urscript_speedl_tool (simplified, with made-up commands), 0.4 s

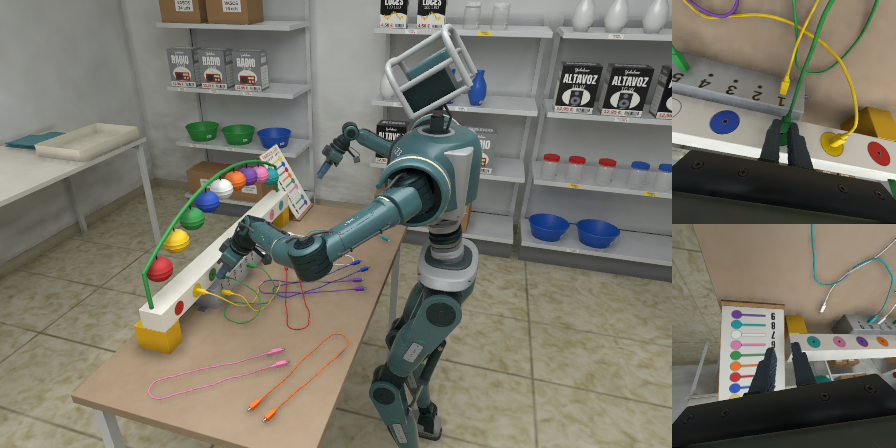R -65 687 1756, -56 83 -4, 7 0 -100, 22. L -344 773 1179, -55 82 17, -30 0 -96, 11. Base. Camera 890, 0 46 89, 100 1 0

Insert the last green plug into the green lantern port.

right: speedl(in_tool([0.000, 0.000, 0.000, 0.00, 0.00, 0.00]), a=5)
right: rq_move(204)
left: speedl(in_tool([-0.031, -0.001, 0.023, 0.00, 0.00, 0.00]), a=5)
left: rq_move(255)
set_base([-0.001, 0.000, 0.001])
